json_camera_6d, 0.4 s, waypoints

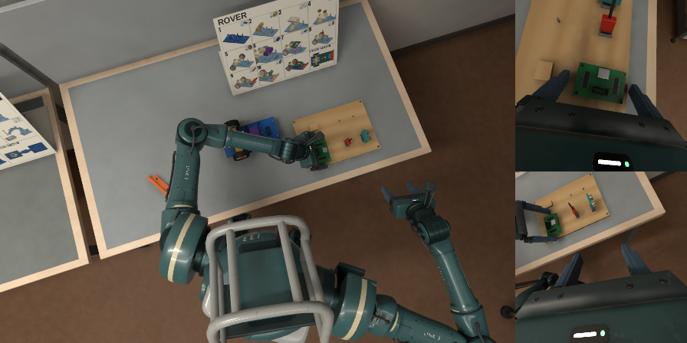R 436 53 1045, -8 -46 88, 99 -13 3, 71. L 225 -72 1214, 62 -2 78, 24 96 -17, 108. Base. Camera 2008, 0 -17 -99
{"right": {"position": [0.436, 0.053, 1.045], "rotation": [-0.099, -0.879, -0.467, 0.992, -0.126, 0.028], "gripper": 0.071}, "left": {"position": [0.225, -0.072, 1.214], "rotation": [0.743, -0.296, -0.600, 0.242, 0.955, -0.172], "gripper": 0.108}, "base": [0.000, 0.000, 0.000]}

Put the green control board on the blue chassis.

{"right": {"position": [0.436, 0.053, 1.045], "rotation": [-0.099, -0.879, -0.467, 0.992, -0.127, 0.028], "gripper": 0.071}, "left": {"position": [0.225, -0.072, 1.215], "rotation": [0.743, -0.297, -0.600, 0.241, 0.955, -0.174], "gripper": 0.068}, "base": [0.000, 0.000, 0.000]}
